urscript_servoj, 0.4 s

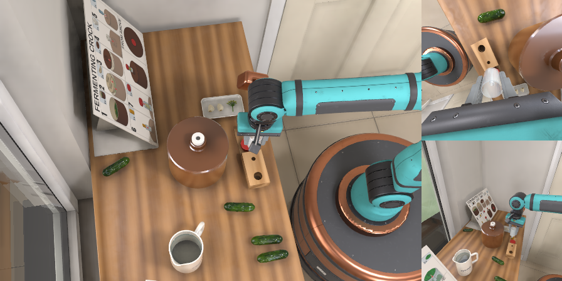R joints 0 -11 110 0 80 90, 546 -1 965, 1 0 -100, 100 1 1, 34. Camera 711 583 2224, -3 -42 -91, -100 0 4
servoj([0.0006, -0.1864, 1.9174, -0.0012, 1.4039, 1.5649])
rq_move(175)

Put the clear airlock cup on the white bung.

servoj([0.0003, -0.0665, 1.6856, 0.0001, 1.5183, 1.5644])
rq_move(205)
